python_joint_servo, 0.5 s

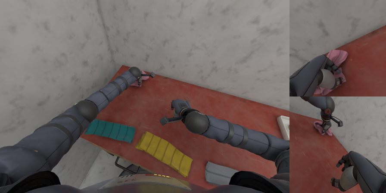R joints 27 49 -62 138 4 -85 70, 406 -150 905, 14 0 -99, 99 5 14, 22, tips 15 21 124, 16 72 125, 6 44 74, -10 40 66, -22 39 59. L joints 51 4 -55 52 17 -55 43, 696 38 817, 3 0 -100, -100 4 -3, 4, tips 14 -34 125, 16 -62 126, 6 -44 74, -10 -40 66, -21 -39 60. Torso joints 744. Base. Head 0 54. Camera 122 0 1446, 58 0 -81, 0 -100 0
right.servo_j([0.470, 0.857, -1.090, 2.404, 0.070, -1.477, 1.213])
right.gripper.move(0.022)
right.move_thumb(0.015, 0.021, 0.124)
right.move_index(0.016, 0.072, 0.125)
right.move_middle(0.006, 0.044, 0.074)
right.move_ring(-0.010, 0.040, 0.066)
right.move_little(-0.022, 0.039, 0.059)
left.servo_j([0.892, 0.070, -0.969, 0.900, 0.288, -0.969, 0.759])
left.gripper.move(0.004)
left.move_thumb(0.014, -0.034, 0.125)
left.move_index(0.016, -0.062, 0.126)
left.move_middle(0.006, -0.044, 0.074)
left.move_ring(-0.010, -0.040, 0.066)
left.move_little(-0.021, -0.039, 0.060)
torso.move(0.744)
base.move(0.000, 0.000, 0.000)
head.move(0.001, 0.948)

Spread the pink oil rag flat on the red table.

right.servo_j([0.471, 0.856, -1.089, 2.402, 0.073, -1.477, 1.212])
right.move_index(0.015, 0.072, 0.125)
right.move_middle(0.006, 0.044, 0.075)
right.move_little(-0.021, 0.039, 0.059)
left.servo_j([0.880, 0.077, -0.970, 0.914, 0.282, -0.970, 0.766])
left.gripper.move(0.000)
left.move_thumb(0.015, -0.045, 0.125)
left.move_index(0.016, -0.057, 0.126)
head.move(-0.001, 0.948)
